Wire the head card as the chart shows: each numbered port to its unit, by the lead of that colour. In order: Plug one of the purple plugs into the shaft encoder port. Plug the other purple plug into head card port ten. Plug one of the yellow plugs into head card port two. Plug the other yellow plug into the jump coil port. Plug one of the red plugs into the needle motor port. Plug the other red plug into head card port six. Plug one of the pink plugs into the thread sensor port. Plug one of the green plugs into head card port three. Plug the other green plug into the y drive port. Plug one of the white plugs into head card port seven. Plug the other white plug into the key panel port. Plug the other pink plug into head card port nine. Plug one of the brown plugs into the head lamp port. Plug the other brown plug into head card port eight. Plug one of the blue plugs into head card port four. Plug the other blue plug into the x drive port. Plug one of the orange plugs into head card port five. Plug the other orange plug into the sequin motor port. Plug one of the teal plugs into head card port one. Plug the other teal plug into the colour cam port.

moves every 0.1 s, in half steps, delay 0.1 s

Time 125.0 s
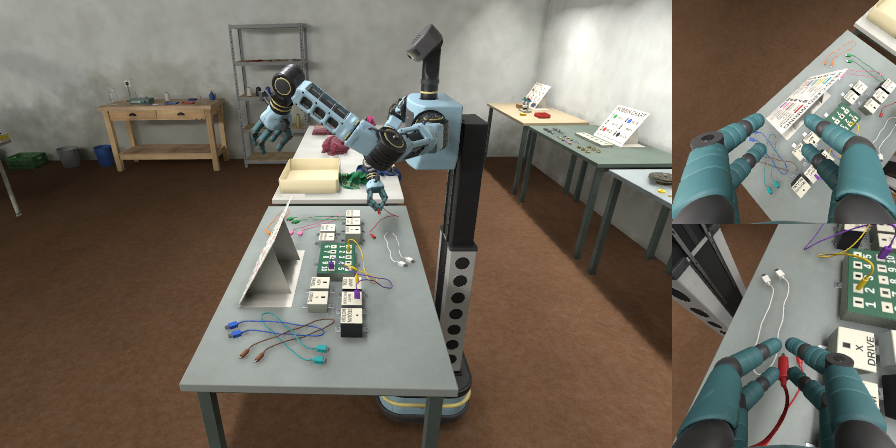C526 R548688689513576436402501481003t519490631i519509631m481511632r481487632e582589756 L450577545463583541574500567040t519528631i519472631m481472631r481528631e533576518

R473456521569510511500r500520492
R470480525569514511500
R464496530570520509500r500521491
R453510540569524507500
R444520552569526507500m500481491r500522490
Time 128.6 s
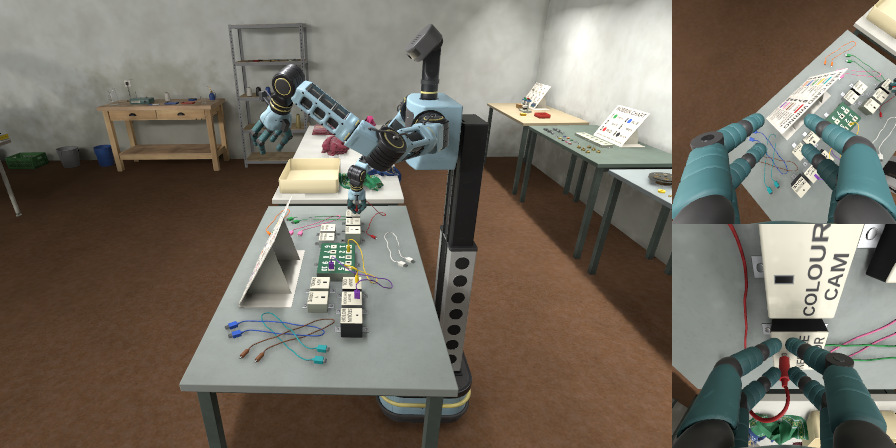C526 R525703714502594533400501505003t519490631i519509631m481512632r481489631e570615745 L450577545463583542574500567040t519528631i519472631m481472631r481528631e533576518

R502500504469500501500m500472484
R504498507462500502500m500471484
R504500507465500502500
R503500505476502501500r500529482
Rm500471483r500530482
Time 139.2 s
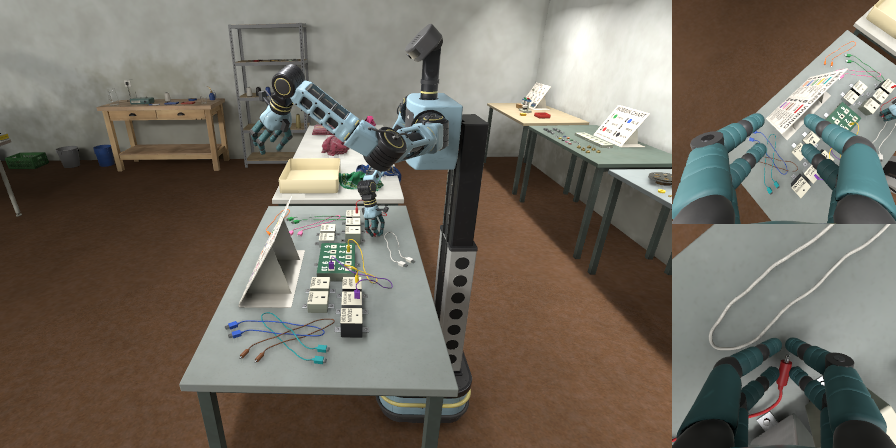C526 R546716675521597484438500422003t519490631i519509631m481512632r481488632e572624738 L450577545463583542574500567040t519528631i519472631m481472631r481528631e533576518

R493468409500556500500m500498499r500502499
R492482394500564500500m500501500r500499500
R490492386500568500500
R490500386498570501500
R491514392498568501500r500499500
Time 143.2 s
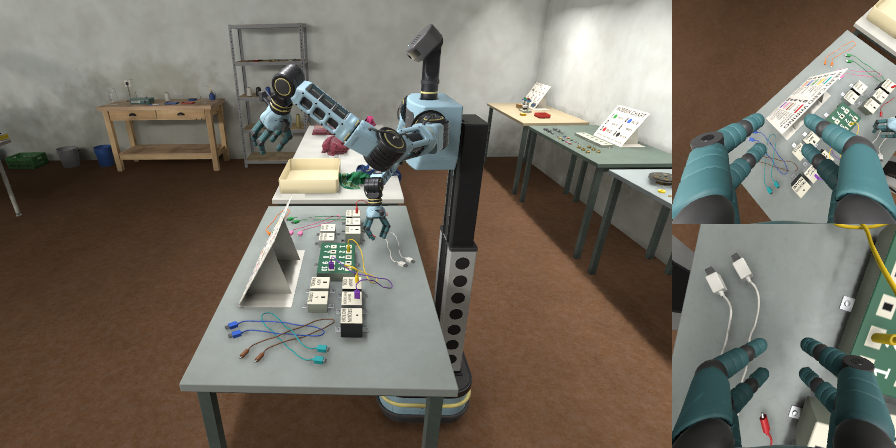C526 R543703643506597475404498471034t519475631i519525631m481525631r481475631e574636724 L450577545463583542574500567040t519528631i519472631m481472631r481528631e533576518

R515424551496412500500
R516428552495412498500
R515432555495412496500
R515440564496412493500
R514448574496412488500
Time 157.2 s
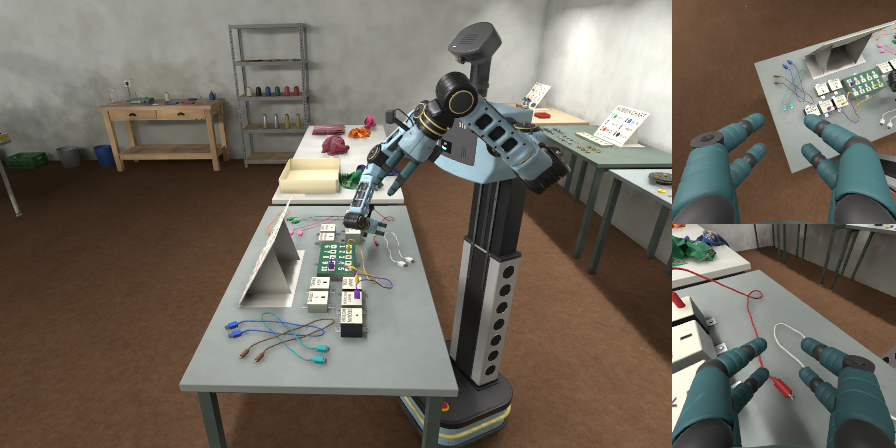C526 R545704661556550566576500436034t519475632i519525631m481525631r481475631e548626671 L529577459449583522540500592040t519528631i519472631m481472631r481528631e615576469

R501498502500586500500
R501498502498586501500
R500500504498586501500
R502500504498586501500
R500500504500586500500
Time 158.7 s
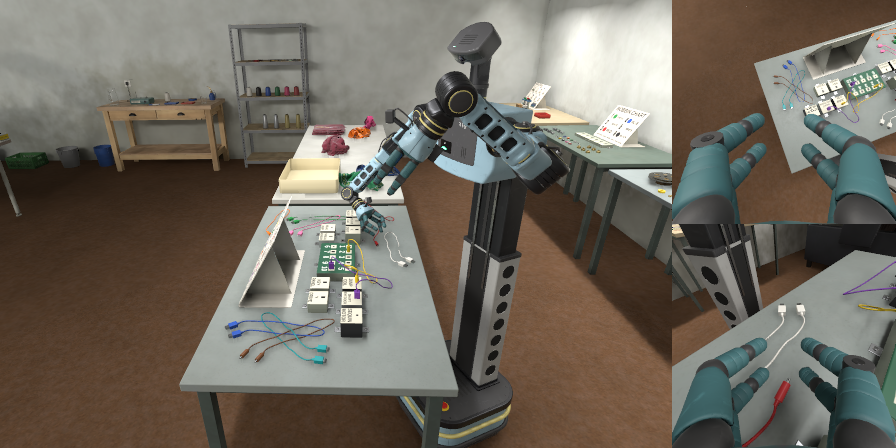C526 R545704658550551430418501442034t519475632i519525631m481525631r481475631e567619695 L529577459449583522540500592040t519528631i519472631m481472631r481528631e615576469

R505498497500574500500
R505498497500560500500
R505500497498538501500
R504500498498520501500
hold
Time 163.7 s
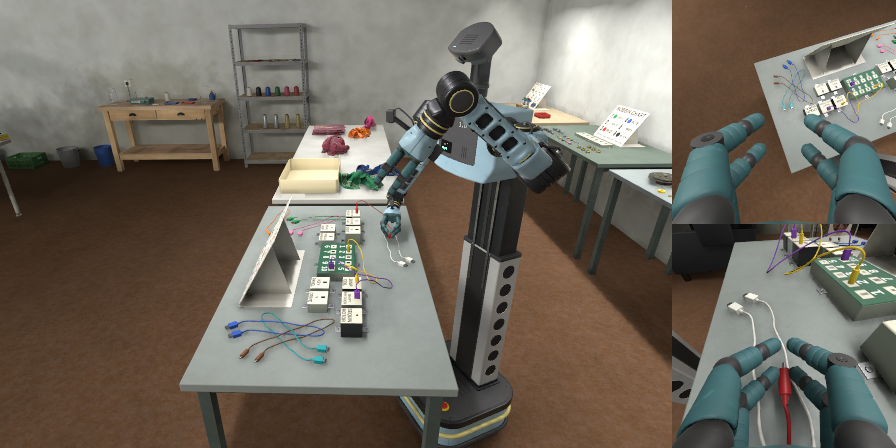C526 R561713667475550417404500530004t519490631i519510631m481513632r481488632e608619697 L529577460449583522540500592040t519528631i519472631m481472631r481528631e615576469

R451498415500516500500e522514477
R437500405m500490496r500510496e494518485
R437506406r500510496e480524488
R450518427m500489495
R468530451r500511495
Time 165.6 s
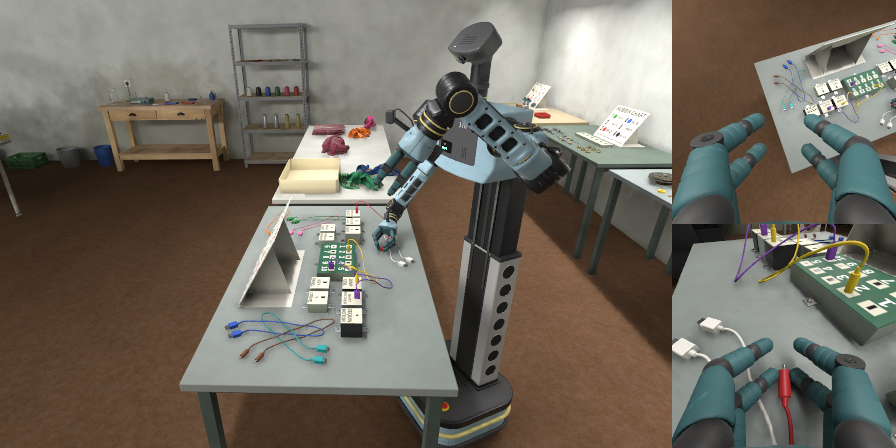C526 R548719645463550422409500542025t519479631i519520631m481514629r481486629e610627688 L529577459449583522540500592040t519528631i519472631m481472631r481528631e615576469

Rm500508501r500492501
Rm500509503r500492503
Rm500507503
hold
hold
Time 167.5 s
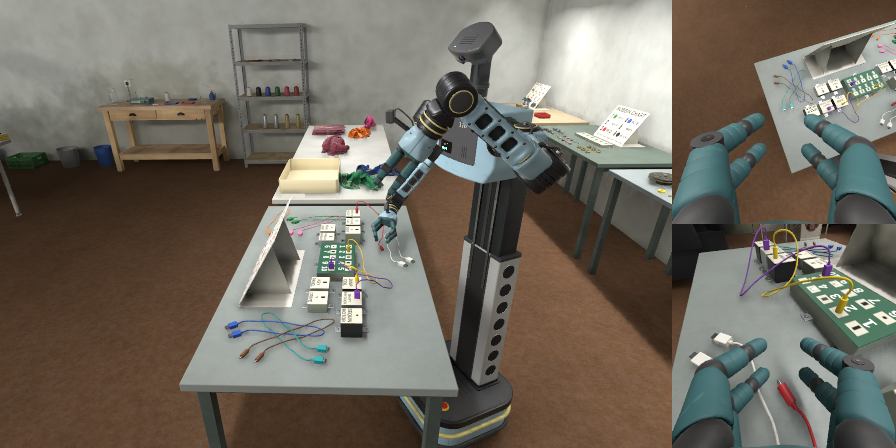C526 R548707645464551422409500542034t519475631i519525631m481525631r481475631e614619694 L529577459449583522540500592040t519528631i519472631m481472631r481528631e615576469

hold
R500498500498500501500
R501500502
hold
hold
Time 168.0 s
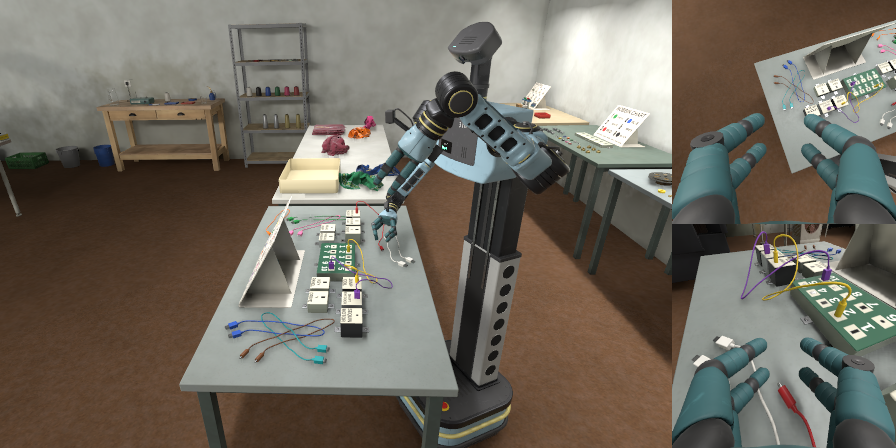C526 R548706645464550421409500542034t519475631i519525631m481525631r481475631e615619694 L529577459449583522540500592040t519528631i519472631m481472631r481528631e615576469

R502474499495488503500
R501446497490474503500e475472534
R500414496488454502500e449456554
R499398494484440499500e426448561
R497386486486428498500e412446557
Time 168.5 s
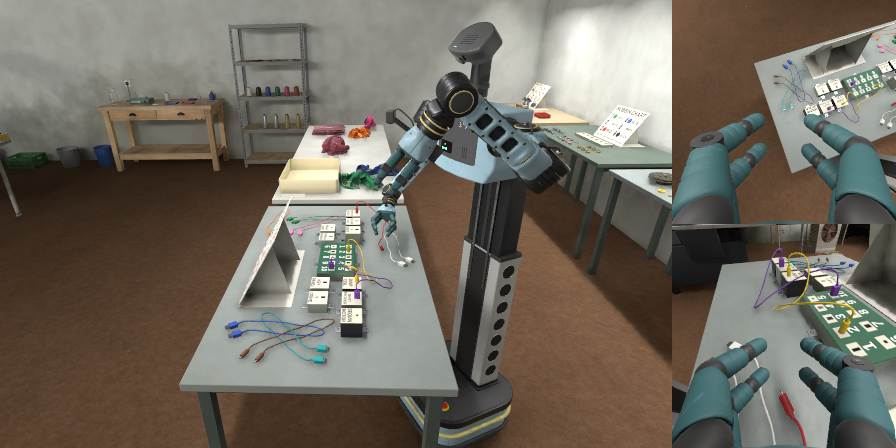C526 R548697644476546415404500527034t519475631i519525631m481525631r481475631e612615698 L529577459449583522540500592040t519528631i519472631m481472631r481528631e615576469

R500386478488426499500e418458543
R499406464489440501500e440480523
R502434456488460504500
R502462465490478503500
R505482479
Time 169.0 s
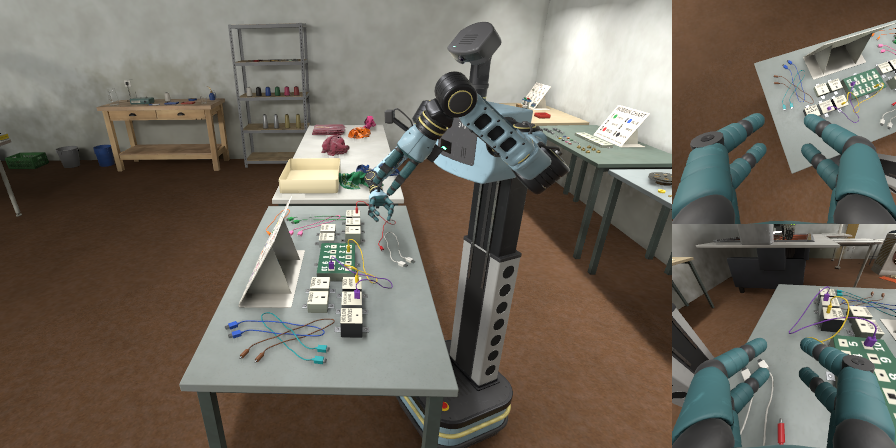C526 R548678638512539409401500487034t519475631i519525631m481525631r481475631e598608706 L528577459449583522540500592040t519528631i519472631m481472631r481528631e615576469

hold
R502498499
hold
hold
B498496500
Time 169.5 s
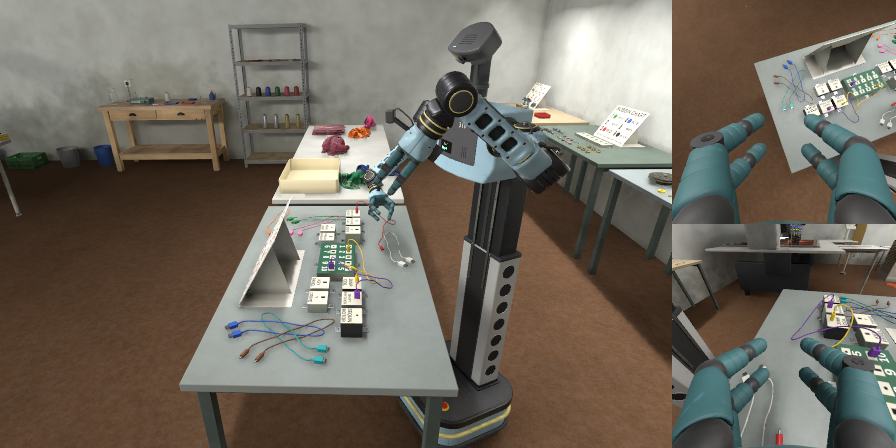C526 R548677637515537408401500484034t519475631i519525631m481525631r481475631e597608706 L529577459449583522540500592040t519528631i519472631m481472631r481528631e615576469

B493485500
B488472501
B485465501
B487469500
B492482500
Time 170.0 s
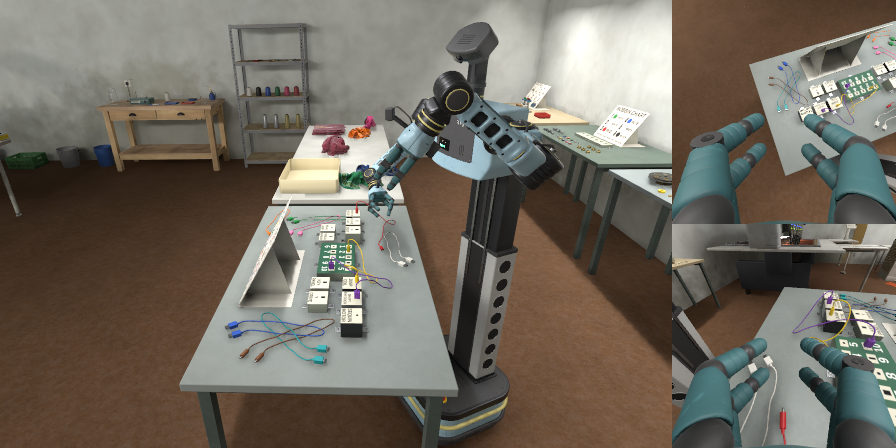C526 R549677649515537408401500484034t519475631i519525631m481525631r481475631e597608716 L529577471449583522539500592040t519528631i519472631m481472631r481528631e616576480

hold
hold
hold
hold
hold
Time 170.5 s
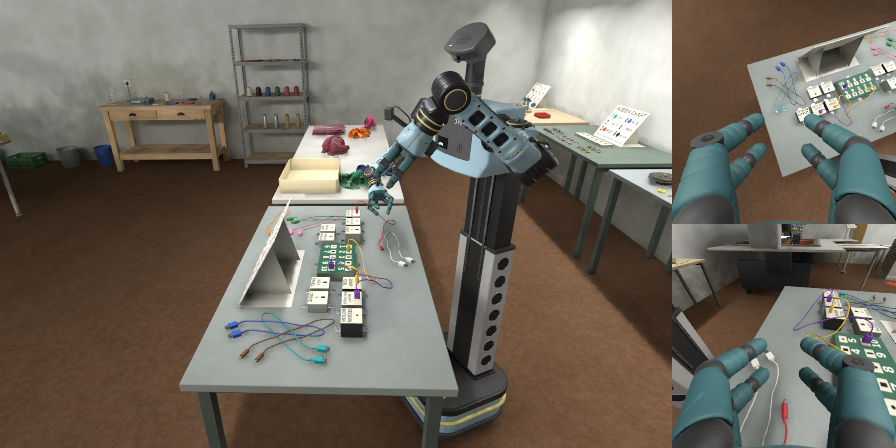C526 R549677650515538409401500484034t519475631i519525631m481525631r481475631e597608721 L529578472449583523539499592040t519528631i519472631m481472631r481528631e616576485

hold
hold
hold
hold
hold
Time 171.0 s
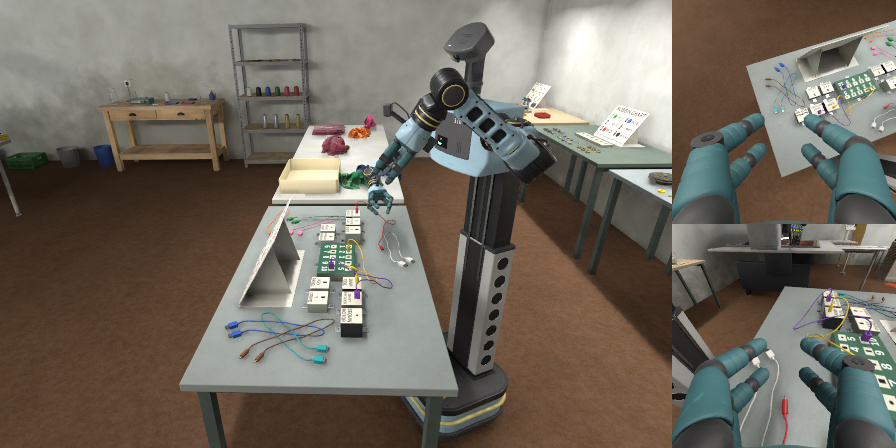C526 R549677652515537408401500484034t519475631i519525631m481525631r481475631e597608721 L529577475449583522539500592040t519528631i519472631m481472631r481528631e616576485

hold
hold
R503520505496500500500
R502542504495500498500
R501574502495500498500
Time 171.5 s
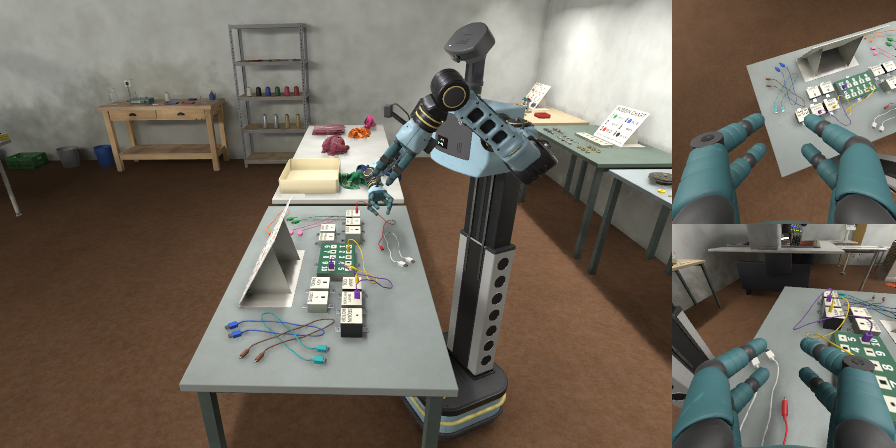C526 R549678652515536408401500484034t519475631i519525631m481525631r481475631e597609721 L529577474449583522539500592040t519528631i519472631m481472631r481528631e616576484

R500598500
R502614499498500501500
R503618501
R503604501
R503584501
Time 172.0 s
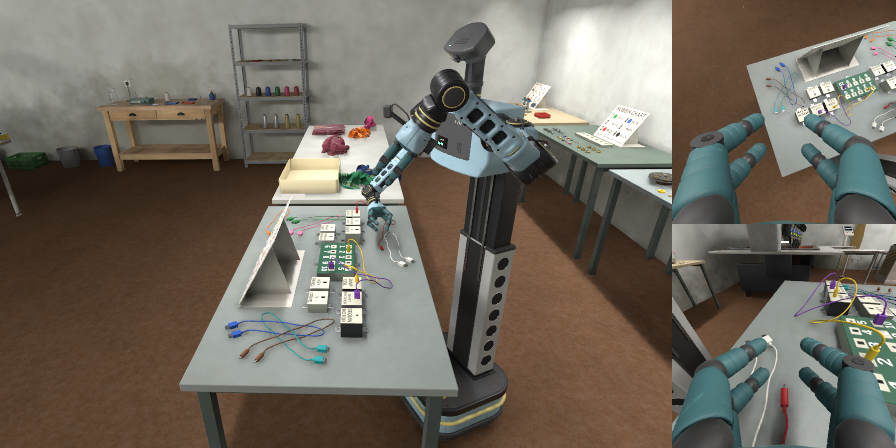C526 R549699652515533407401500484034t519475631i519525631m481525631r481475631e593623712 L529577474449583522539500592040t519528631i519472631m481472631r481528631e616576484

R502552499
hold
hold
R503502501502500499500
hold
hold
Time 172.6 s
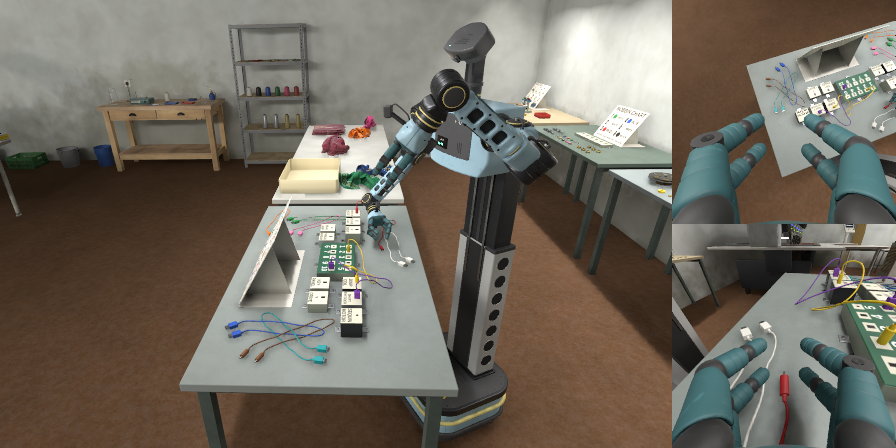C526 R549708652515534407401500484034t519475631i519525631m481525631r481475631e589630705 L529577474449583522539500592040t519528631i519472631m481472631r481528631e616576484

hold
R501526502t500502500i500497500m500497500r500503500
R501552502t500506499i500491498m500492498r500508498
R502562499t500502500i500497500m500497500r500503500
R502552499t500499500i500502500m500502500r500498500
R502536499m500504501r500496501
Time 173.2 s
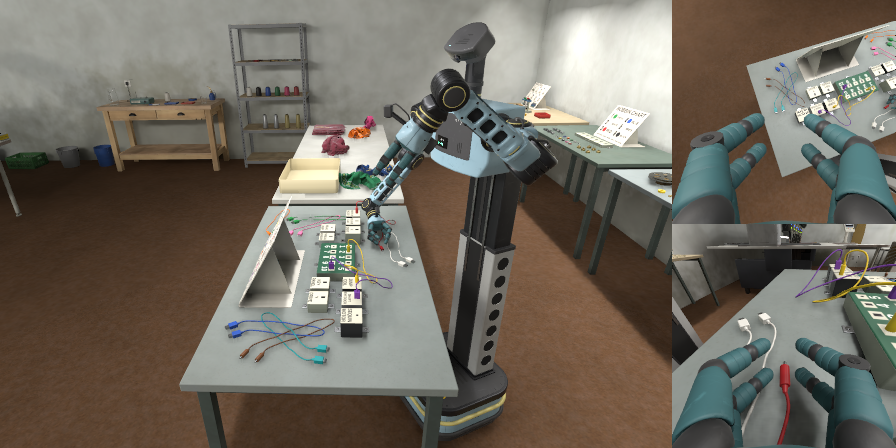C526 R549715652515533407401500484025t519478631i519520630m481520630r481480630e586634700 L529577474449583522539500592040t519528631i519472631m481472631r481528631e616576484

R503522501
R503512501
hold
hold
hold
Rt500504500i500496500m500496500r500504500
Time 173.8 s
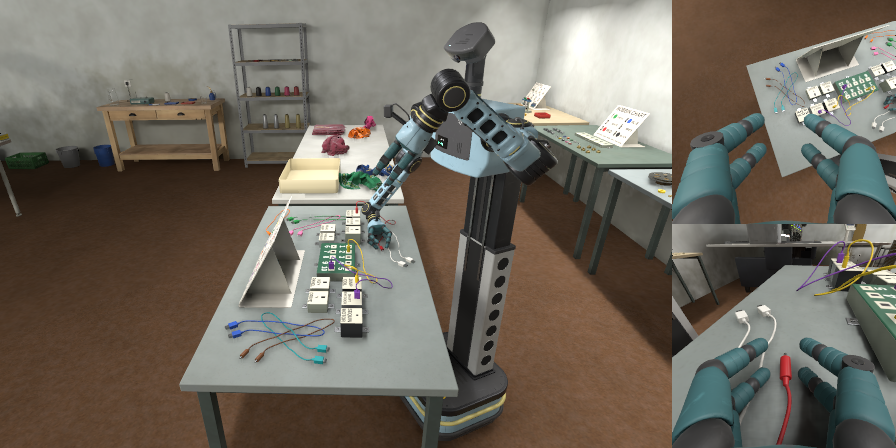C526 R549719652515534407401500484032t519476631i519524631m481524631r481476631e582637695 L529577474449583522539500592040t519528631i519472631m481472631r481528631e616576484

hold
Rt500504500m500496500r500504500
Rt500504500i500496500m500496500r500505500
Rt500504500i500496500m500496500r500505500
Rt500504500i500496500m500496500r500501500
Rt500504500i500496500m500496500
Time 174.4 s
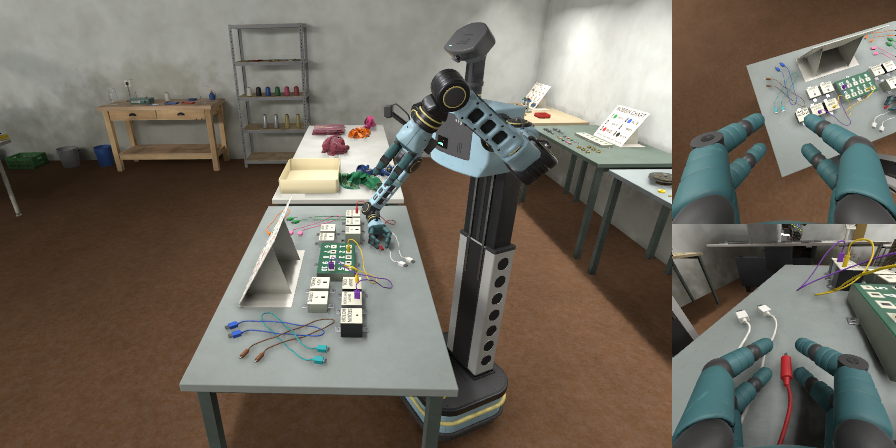C526 R549719652516534407401500484021t519482631i519519631m481518631r481479631e582636695 L529577474449583522539500592040t519528631i519472631m481472631r481528631e616576484

Rt500504500i500496500m500496500
Rt500504500i500496500m500496500
Rt500504500i500496500m500496500
Rt500504500i500496500m500496500
Rt500504500i500496500m500496500
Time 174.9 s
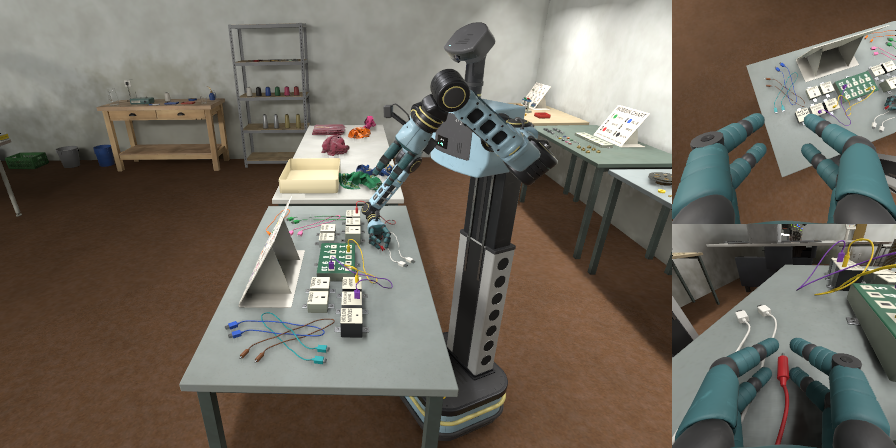C526 R549719652516534407401500484009t519488631i519513631m481513631r481478631e582636695 L529577474449583522539500592040t519528631i519472631m481472631r481528631e616576484

Rt500504500i500496500m500498500
Rt500504500i500496500m500501500
Rt500504500i500496500m500502500
Rt500504500i500501500
Rt500505500
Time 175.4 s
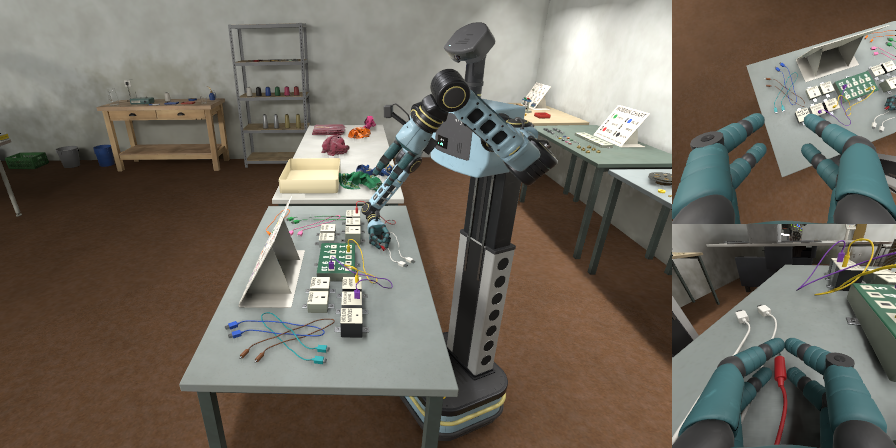C526 R549719652516534407401500484000t519494631i519508631m481511631r481478631e582636695 L529577474449583522539500592040t519528631i519472631m481472631r481528631e616576484

Rt500505500
Rt500495500m500498500r500515499
Ri500499500r500517499
R500498500r500518498
R498492501r500515498
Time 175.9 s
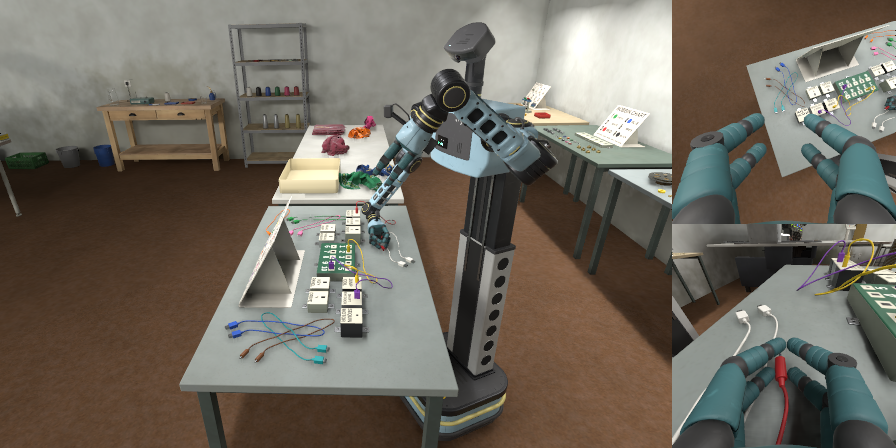C526 R549719652516534407401501484001t519493631i519511631m481511631r481484632e582636695 L529577474449583522539500592040t519528631i519472631m481472631r481528631e616576484

R498482501m500497499r500514497
R498468501m500494499r500513496
R501454502m500492498e528470544
R503442501m500490497r500511495
R505446502m500488497r500510495
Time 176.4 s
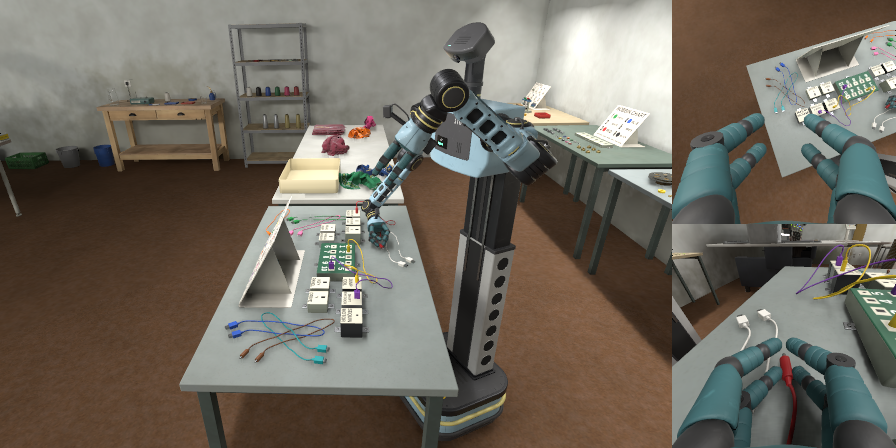C526 R549715652515535407401500484003t519490631i519510631m481516633r481491633e586634700 L529577474449583522539500592040t519528631i519472631m481472631r481528631e616576484

R503464501m500487496
Rm500486495r500510494
R500494500m500485495r500510494
Rm500485494
Rm500484494r500511494
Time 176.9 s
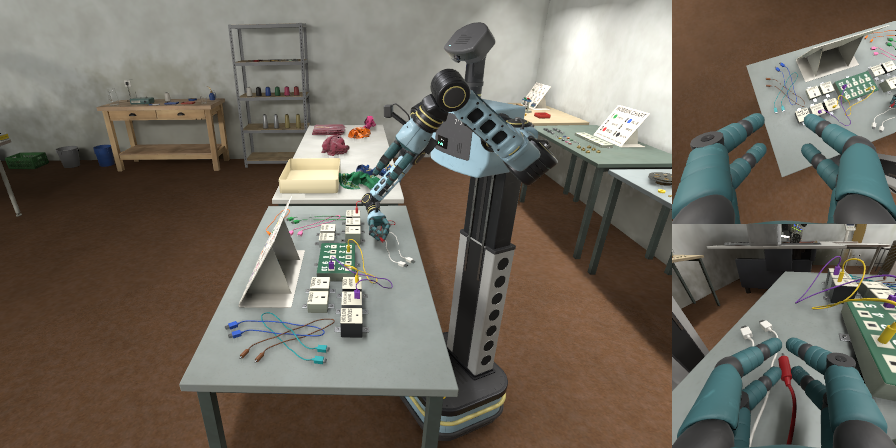C526 R549708652515534407401500484003t519490631i519510631m481515633r481490632e589630705 L529577474449583522539500592040t519528631i519472631m481472631r481528631e616576484

Rm500484493
Rm500484493
Rm500484493r500513494
Rm500484493
Rm500483493r500515493
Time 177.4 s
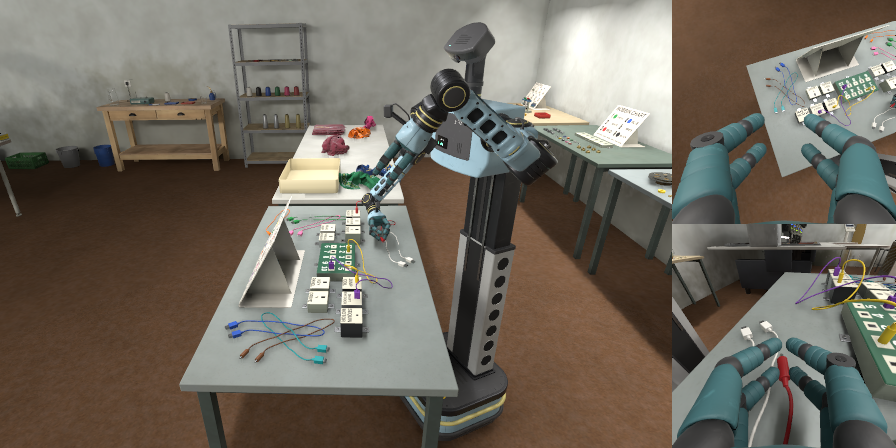C526 R549708652515534407401500484003t519490631i519510631m481512632r481488632e589630705 L529577474449583522539500592040t519528631i519472631m481472631r481528631e616576484

Re511508490
R501496502503500501500m500483492e519510485
R495480498513500502500m500482492r500516493e529494508
R486458494527500504500r500517493
R471428488545500508500
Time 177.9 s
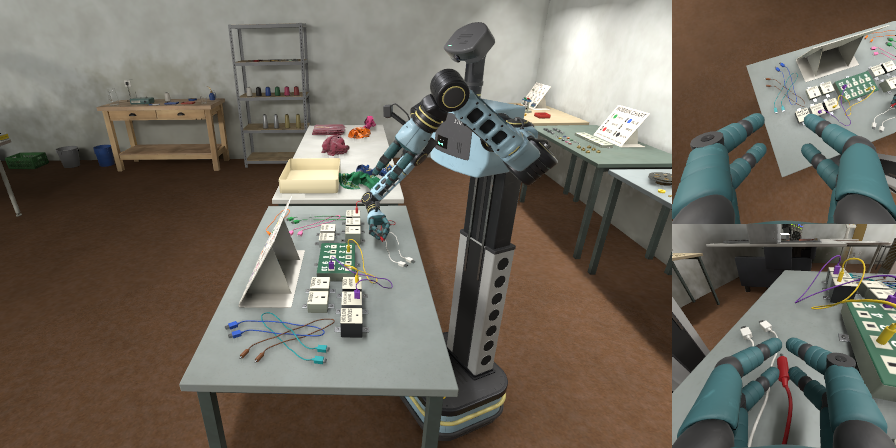C526 R548706651515537409401500484003t519490631i519510631m481512632r481487632e592631704 L529577474449583522539500592040t519528631i519472631m481472631r481528631e616576484

R461404482559500510500m500481491r500518492
R454388477567500512500
R453384470572500512500r500519492
R453392466569502511500m500480491r500519491
R451406462569504511500r500520491e376396526
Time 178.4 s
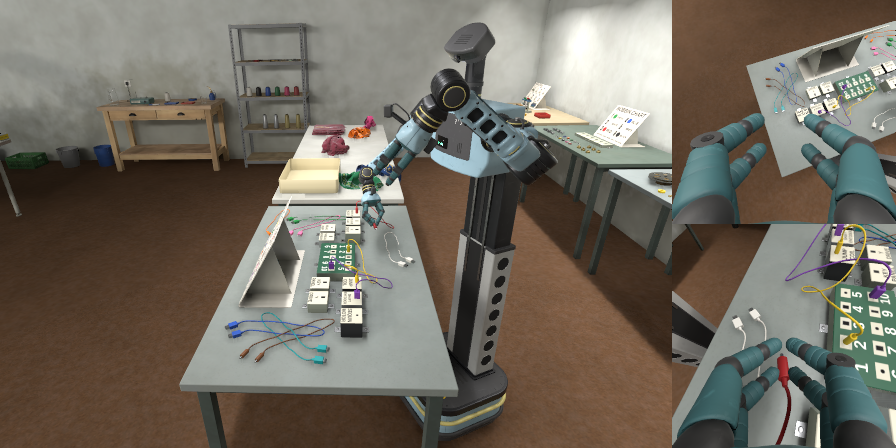C526 R539688649511575435401500483003t519490631i519510631m481512632r481487632e589610721 L529577474449583522539500592040t519528631i519472631m481472631r481528631e616576485

R451434467564508510500m500480490e377440494
R449460477564510510500r500521491e407504474
R442482483563514508500m500479490r500521490e437576449
R427496482565520509500r500522490
R410508475566522506500
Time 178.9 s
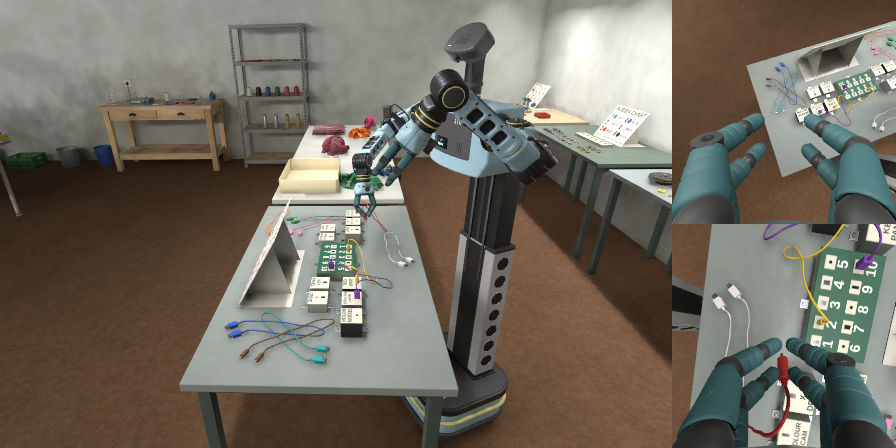C526 R528678644504597475401501489003t519490631i519510631m481511632r481487632e568601721 L529577474449583522539500592040t519528631i519472631m481472631r481528631e616576484

R388524468568524505500m500478489r500523489
R379544462564522502500
R379566462558516499500r500524489
R395580467549508499500r500524488
R417578476538502498500m500477489r500525488
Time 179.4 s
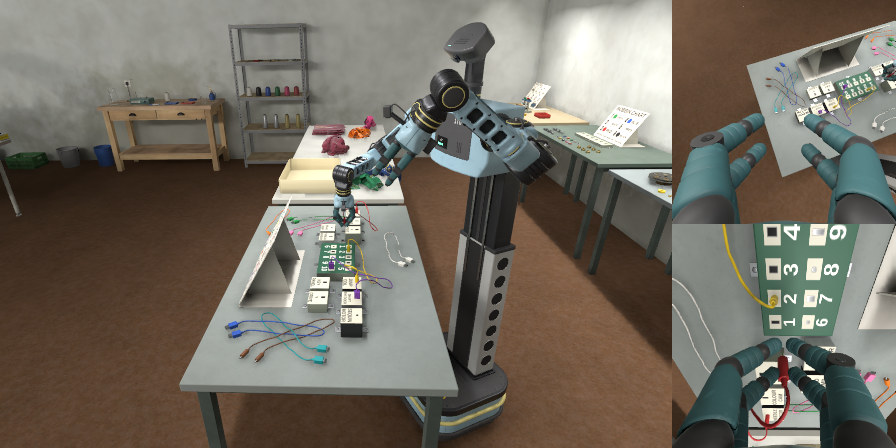C526 R505686639502598518400501505003t519490631i519510631m481511632r481488632e553625693 L529577474449583522539500592040t519528631i519472631m481472631r481528631e616576484

R445562486525500500500
R472538494m500477488r500525487
Rm500476488r500526487
hold
R504504500m500476487r500526486
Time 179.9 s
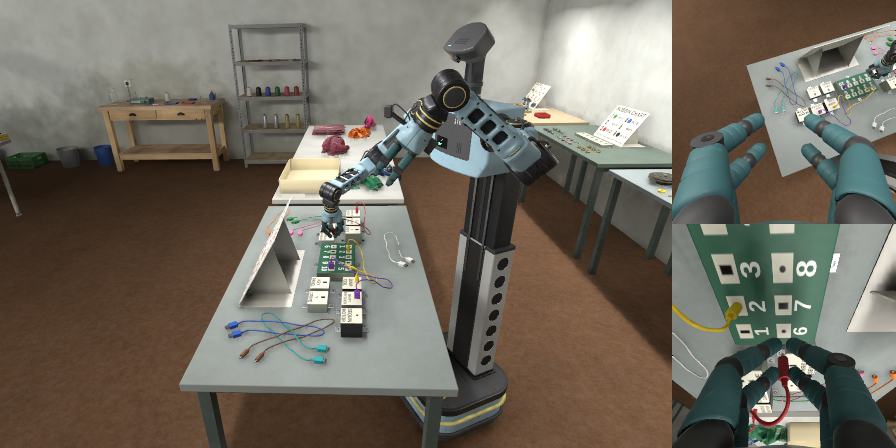C526 R495696637502594533400500506003t519490631i519510631m481512632r481488632e545628674 L530577474449583522539500592040t519528631i519472631m481472631r481528631e616576484

Rm500475487
Rr500527486
Rr500527485
Rm500474486
R503502501r500528485
Rr500528484
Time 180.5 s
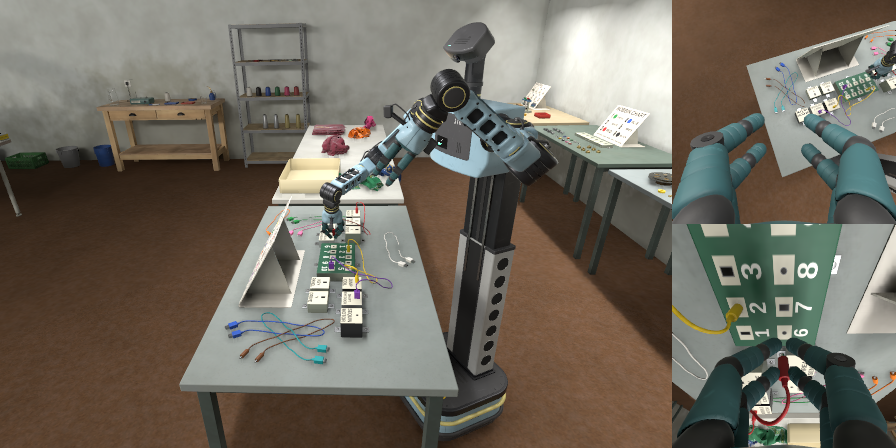C526 R495696636502595532400500505003t519490631i519510631m481512632r481488632e545628674 L529577474449583522539500592040t519528631i519472631m481472631r481528631e616576484

Rm500473486
Rm500473485r500529484
Rr500529483
hold
Rm500472485
R502506504502500504500m500472484r500530482
R501522502505500509500
R501542502506500511500m500471484
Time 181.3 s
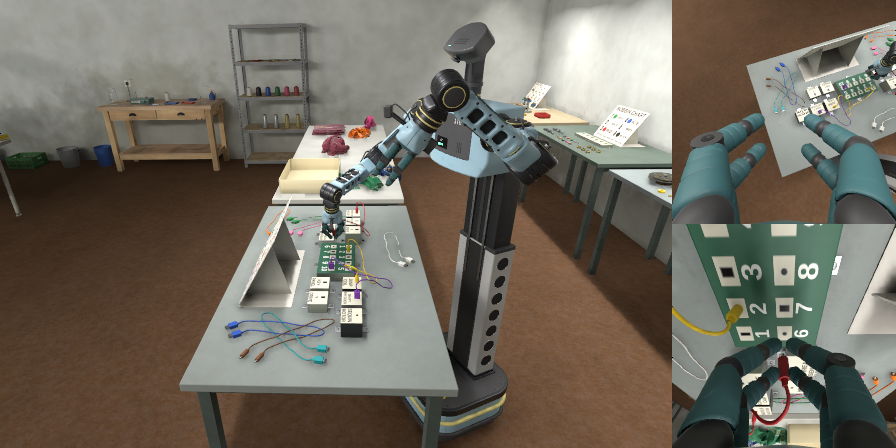C526 R495697636502595533400500505003t519490631i519510631m481512632r481488632e545628674 L529577474449583522539500592040t519528631i519472631m481472631r481528631e616576484

R501554502506500511500
R501552502m500471483r500531481
R503538501m500470483
R503524501
R503514501
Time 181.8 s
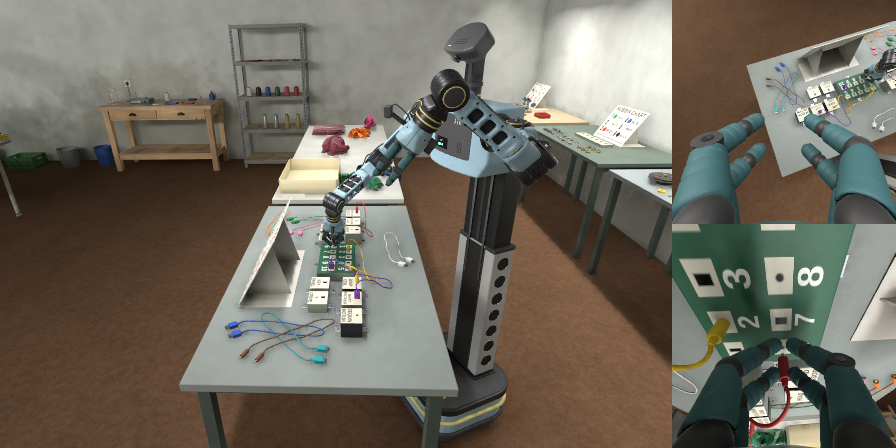C526 R495706636496593536400494505003t519490631i519510631m481512632r481488632e547630670 L529577474449583522539500592040t519528631i519472631m481472631r481528631e616576484

R501508502m500470482r500532480
R501506502m500469482
R501504502496500500500
R502502504482500500500m500469481r500532479
R503498505468500503500r500533479
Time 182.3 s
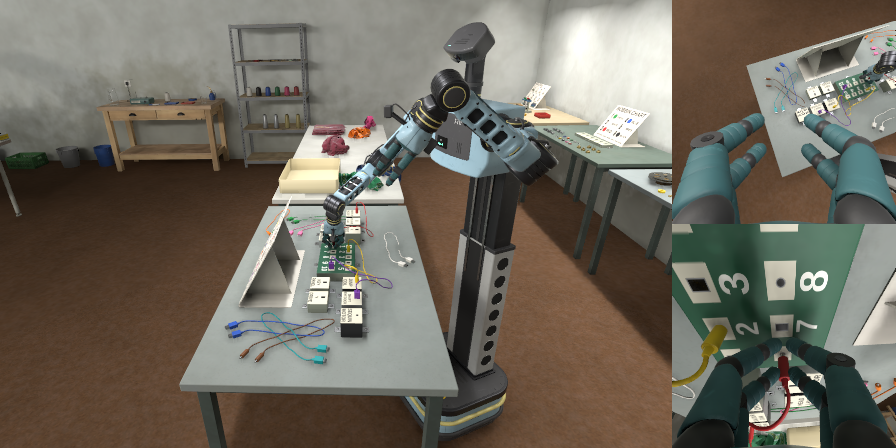C526 R495708636496593535400494505003t519490631i519510631m481512632r481488632e547631669 L529577474449583522539500592040t519528631i519472631m481472631r481528631e616576484

R502498508459500503500m500468481
R502496508461500503500r500533479
R501498506471500501500m500468480
Rm500467480r500533478
Rr500534478
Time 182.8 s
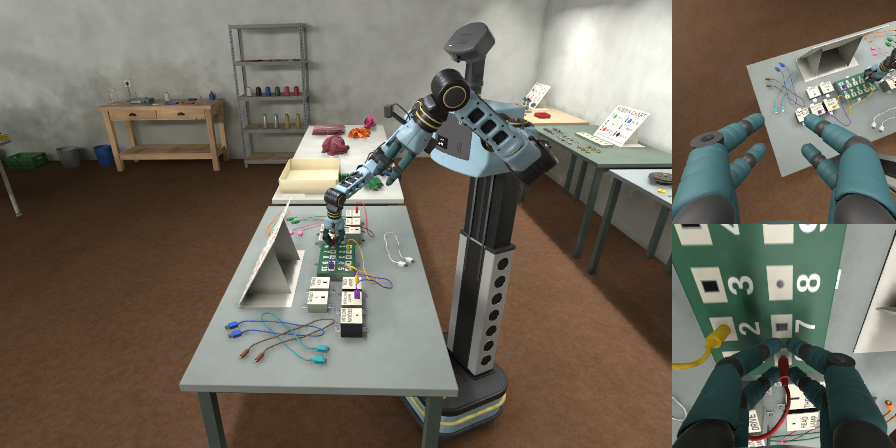C526 R495708637495599514400494507003t519490631i519510631m481512632r481489632e551631680 L530577474449583522539500592040t519528631i519472631m481472631r481528631e616576484

hold
Rm500467479
Rm500466479
Rr500534477
R501504497m500466478r500535477
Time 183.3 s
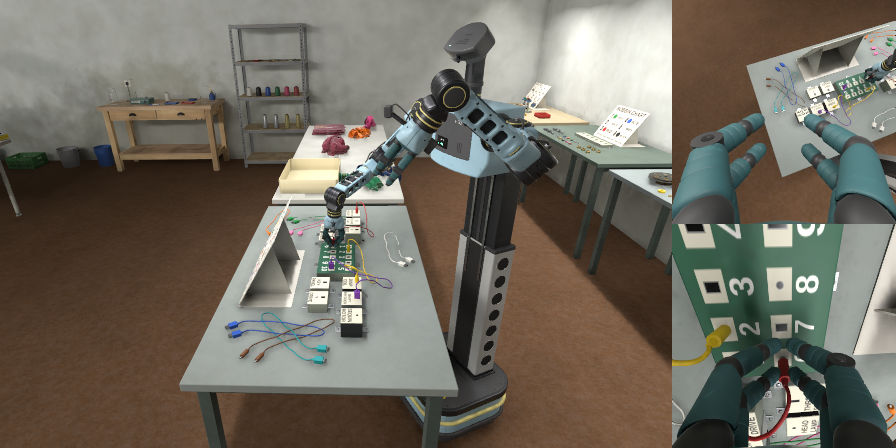C526 R495707637494599512400494507003t519490631i519510631m481512632r481489632e551631681 L529577474449583522539500592040t519528631i519472631m481472631r481528631e616576484

R502508495
R501512493m500465478
R502516495r500535476
R501518497m500465477
R502520499r500536476
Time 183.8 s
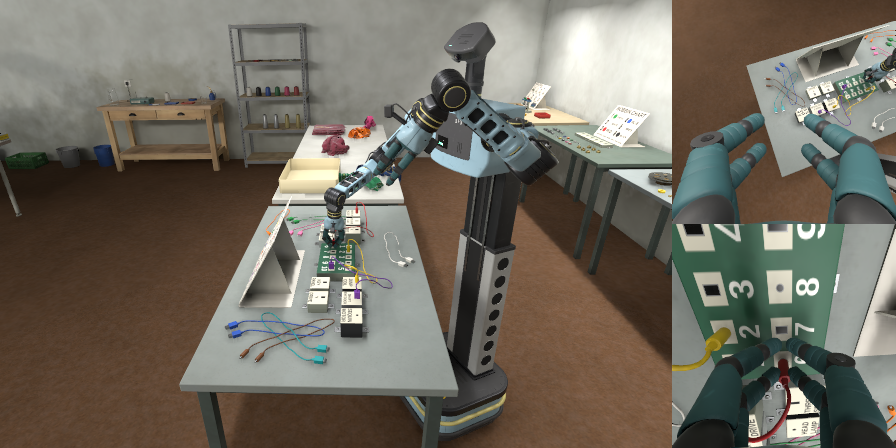C526 R495708636494599512400494507003t519490631i519510631m481511632r481489631e551631680 L530577474449583522539500592040t519528631i519472631m481472631r481528631e616576484

R502520499
Rm500464477
Rr500536476
hold
Rm500464476
hold
